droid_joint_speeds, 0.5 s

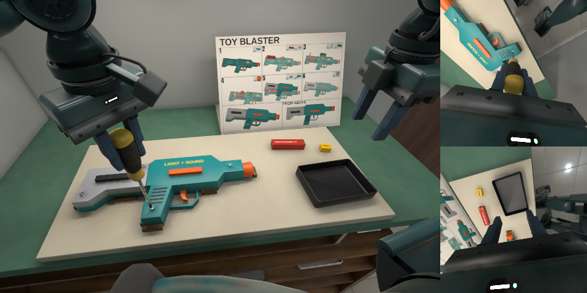R joints 109 87 -83 120 -76 112 -42, 317 -392 222, 0 -1 -100, -98 21 0, 52. L joints 111 23 -88 106 111 -94 -64, 374 34 225, 1 -1 -100, -53 85 -1, 29. Torso joints 346. Base. Head -19 43. Camera 108 -27 459, 69 -24 -68, -33 -95 0

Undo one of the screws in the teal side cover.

[0.00, 0.00, 0.00, 0.00, 0.00, 0.00, 0.00, 0.52, -0.20, -0.03, 0.22, -0.02, -0.13, -0.19, -2.11, 1.00, 0.001, 0.000, 0.000, 0.000, 0.00, 0.00]
